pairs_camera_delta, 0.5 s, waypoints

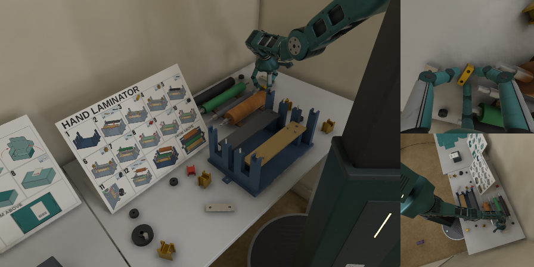R 286 -205 1225, 8 75 66, -81 43 -39, 34, tips 0 -25 152, 22 13 152, -22 13 152. Base. Camera 695, -7 -75 -66

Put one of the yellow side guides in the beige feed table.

position x=+0 y=+1 z=+1 rotation rx=+0.1 ry=-0.1 rz=+0.0 grip=-11 thumb thumb_x=+0 thumb_y=+5 thumb_z=+0 index index_x=-4 index_y=-2 index_z=+0 middle middle_x=+8 middle_y=-5 middle_z=+0 | base forward=+0 left=+0 turn_left=+0.0
